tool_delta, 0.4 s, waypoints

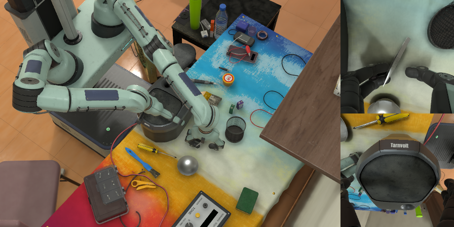R -111 1515 812, 25 91 34, -81 0 59, 152, tips 0 -118 157, 15 119 160, -15 119 160. L 75 1657 703, 0 100 0, 95 0 -30, 34, tips 0 30 159, 15 -28 160, -15 -27 160. Camera 2341, -4 89 46, 100 4 0

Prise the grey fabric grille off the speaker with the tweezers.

R500500500t500500500i500500500m500500500 L500500494500500500527t500512507i500489507m500481510
